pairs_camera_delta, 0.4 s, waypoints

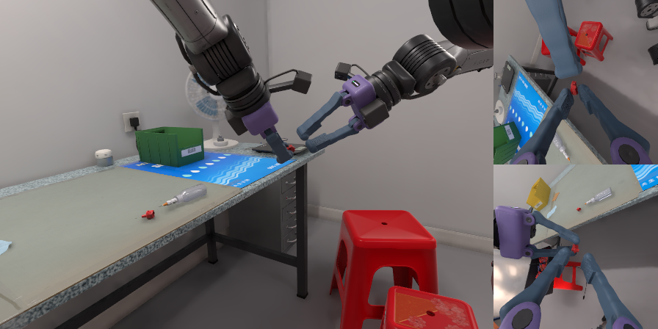R 112 -47 519, -81 54 22, 54 55 63, 21. L 61 -25 527, 47 60 65, 23 63 -74, 10. Camera 272, -5 -97 -25

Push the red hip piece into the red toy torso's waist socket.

R: position x=-3 y=+2 z=+1 rotation rx=+0.1 ry=-0.1 rz=+0.0 | L: position x=-1 y=+1 z=+0 grip=-9
